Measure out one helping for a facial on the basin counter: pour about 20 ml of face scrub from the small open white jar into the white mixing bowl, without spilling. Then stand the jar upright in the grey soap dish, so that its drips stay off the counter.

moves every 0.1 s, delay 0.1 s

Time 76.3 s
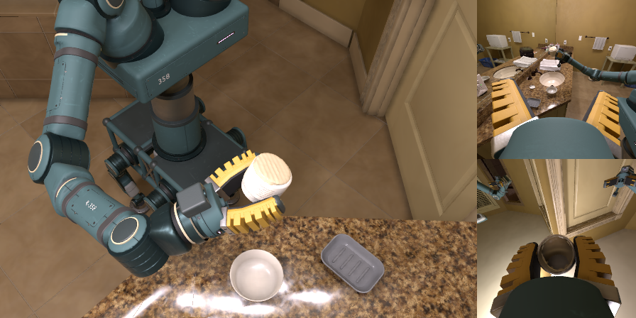C555 R507622326588463529469500595049e413677367 L573610434445507417418511556087e540568519

R499648496
R499659497
R501609502
R501495503
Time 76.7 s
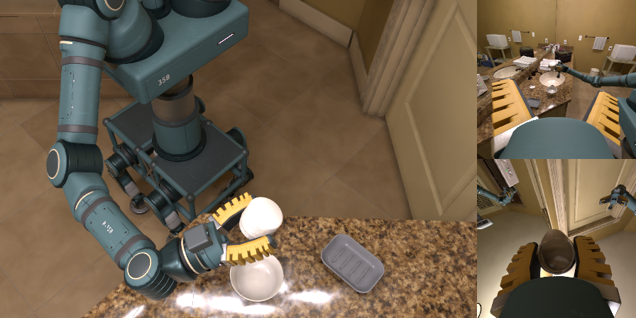C555 R507666325588461528469500595049e415698379 L573610434445507417418511556087e539569519

R501388500
R499340500e485431458
R500341502e498424460
R501438502e503473486
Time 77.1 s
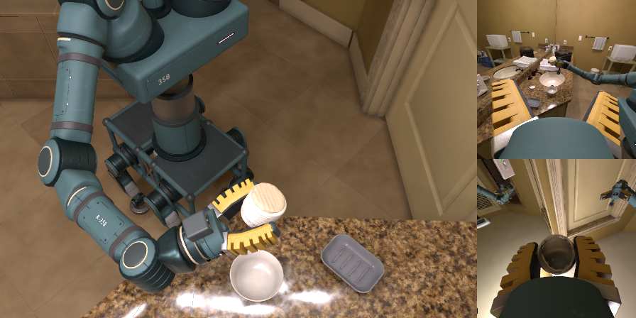C555 R507639325588463529469500595049e412685371 L573610434445507417418511556087e540568519

R500561500e501536518
R498642496e504573538
R499656498
R501621502
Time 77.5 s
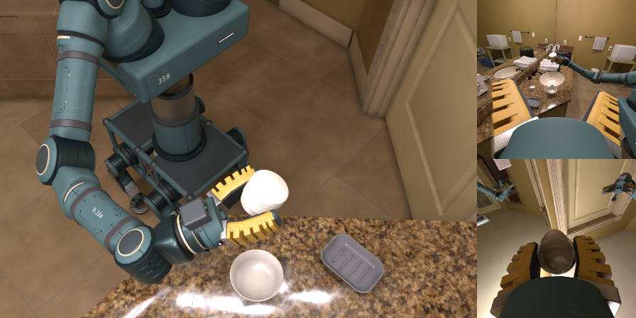C555 R507648325588462528469500595049e413691374 L573610434445507417418511556087e540568519

R502504503
R501403500
R499402501e488463475
R499456502
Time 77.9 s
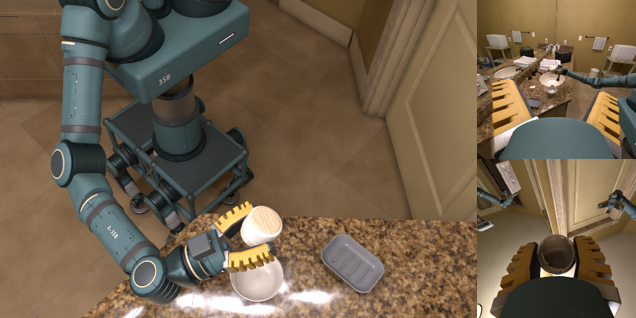C555 R508659325588462529469500595049e414694376 L574610434445507417418511556087e539569519

hold
hold
hold
hold
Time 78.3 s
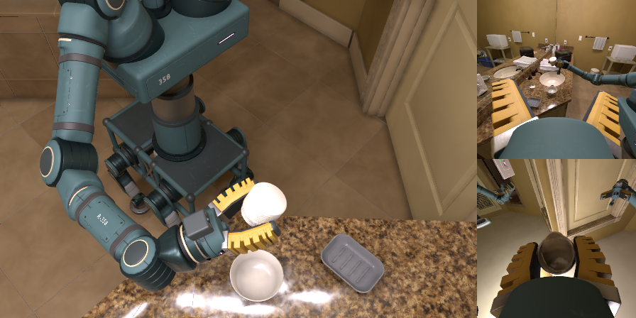C555 R508648326588462529469500595049e413691374 L574610434445507417417510556087e540569519

hold
R501500500
hold
hold
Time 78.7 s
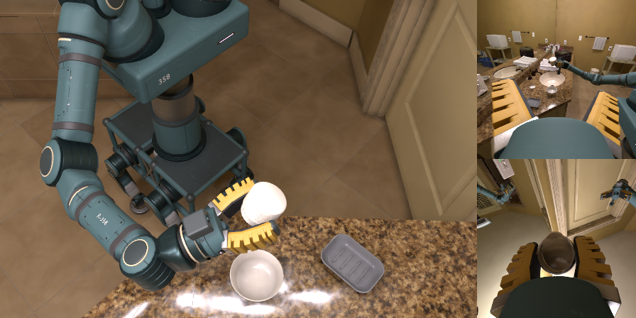C555 R508648326588462529469500595049e413691374 L574610434445507417418511556087e540569519

hold
hold
R500510500
R500563499
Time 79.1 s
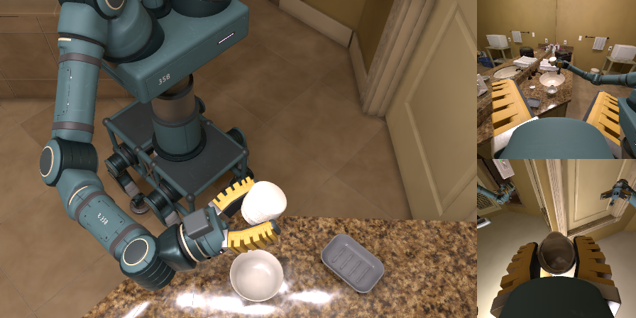C555 R508648326588462529469500595049e413691374 L574610434445507417418511556087e540569519

R500618499
R500564500
R501445500e493482487
R500358501e484446464
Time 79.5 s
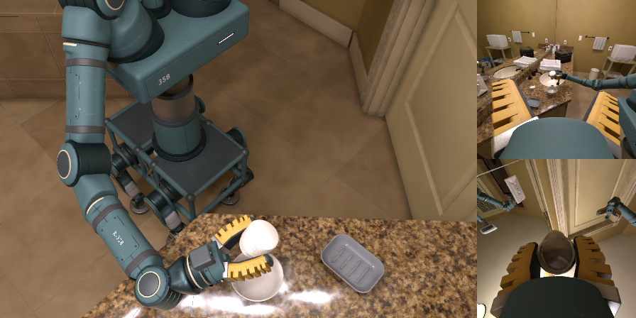C555 R508677325588461528469499595049e416701381 L574611434445507417417510556087e539569519

R499335503e488425457
R500373502e498437468
R501491500e503501500
R500604498e507560530
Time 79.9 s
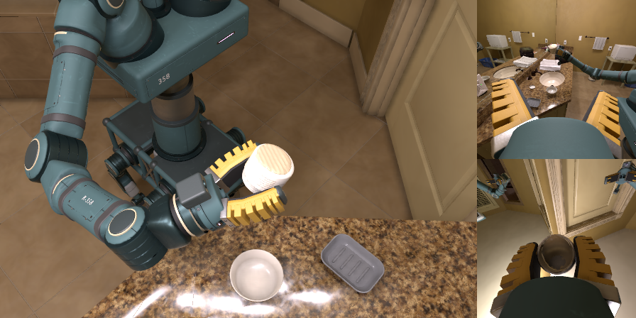C555 R508621326588464529469500595049e412676367 L574610435445507417418511556087e540568519

R499658497e512577544
R500657499e517556538
R501569502e505520514
R501443502e489479484
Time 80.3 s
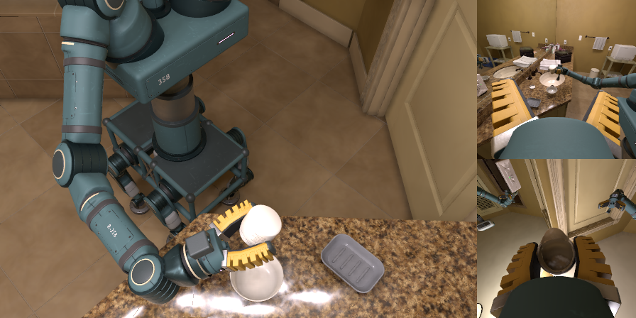C555 R507672325588461528469500595049e417700381 L574610434445507417418511556087e540568519

R500358500e481444463
R499339502e490427458
R500372502e499437468
R501489501
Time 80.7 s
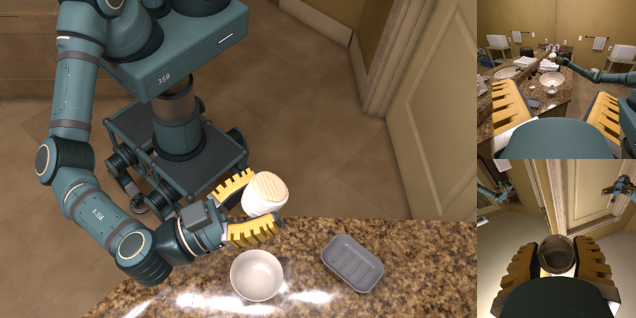C555 R508632325588463529469500595049e413682370 L573610435445507417418511556087e539568519

R500598498
R499657496
R500658499
R501578503
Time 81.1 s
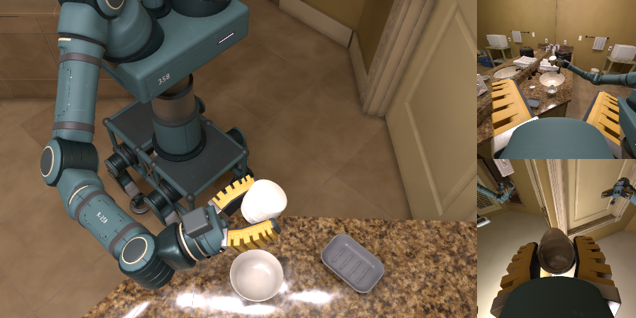C555 R507654325588462528470500595049e414694376 L573610434445507417418511556087e540569519

R501455502
R500366500
R499337501e488426456
R500365502e500434466
